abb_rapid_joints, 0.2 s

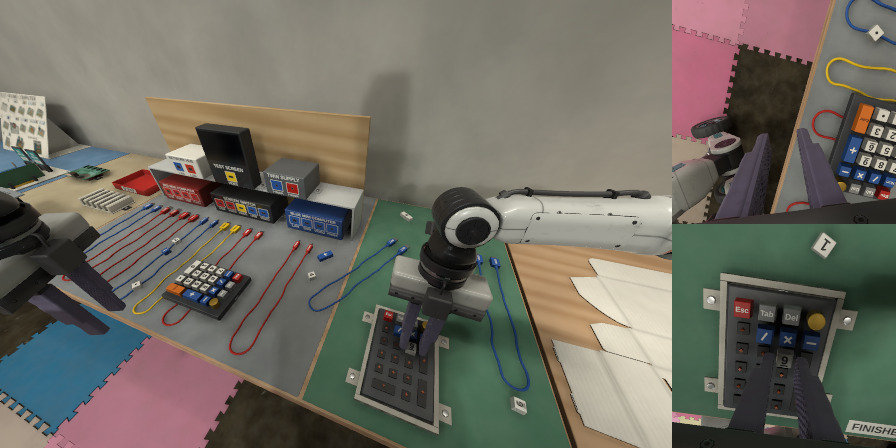R joints 91 54 -94 128 98 -85 101, 312 -178 53, -15 8 -99, -47 -89 0, 22. L joints 93 71 -81 114 -84 100 -51, 398 336 126, 0 0 -100, 100 -9 0, 29. Torso joints 296. Base. Head -8 39. Camera 155 -12 476, 77 -11 -63, -14 -99 0
T_ROB_R: MoveAbsJ [91.0,54.2,-93.7,128.2,98.1,-85.3,101.1], vmax, fine, tool0;
T_ROB_R: g_MoveTo 22.4;
T_ROB_L: MoveAbsJ [93.1,70.5,-81.3,113.9,-84.2,100.1,-51.0], vmax, fine, tool0;
T_ROB_L: g_MoveTo 29.0;
Set_torso [295.9];
Set_base [0.0,0.0,0.0];
Set_head [-8.3,39.1];

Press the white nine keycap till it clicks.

T_ROB_R: MoveAbsJ [92.0,53.4,-94.0,131.8,93.9,-85.8,105.8], vmax, fine, tool0;
Set_base [-0.1,0.0,0.0];
